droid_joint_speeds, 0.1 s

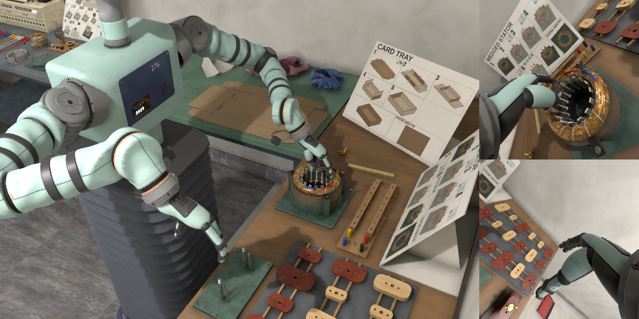R joints 52 88 -35 120 98 -86 73, 458 -325 1165, 0 0 -100, 100 0 0, 81, tips 13 -10 103, 18 89 104, 3 90 105. L joints 25 56 -44 117 46 -82 87, 434 247 906, 0 0 -100, -100 -6 0, 0, tips 28 -65 79, 24 -92 102, 4 -34 54. Torso joints 344. Base. Camera 835 -728 1765, -45 65 -61, 85 52 -7

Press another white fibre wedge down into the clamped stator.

[-0.01, 0.01, 0.00, 0.01, 0.00, 0.01, 0.00, 0.00, 0.000, 0.000, 0.000, 0.000, 0.000, 0.000, 0.000, 0.000, 0.000, -0.10, 0.15, 0.06, 0.02, -0.01, 0.17, -0.09, 1.00, 0.000, 0.000, 0.000, 0.000, 0.000, 0.000, 0.000, 0.000, 0.000, 0.000, 0.000, 0.000, 0.00]
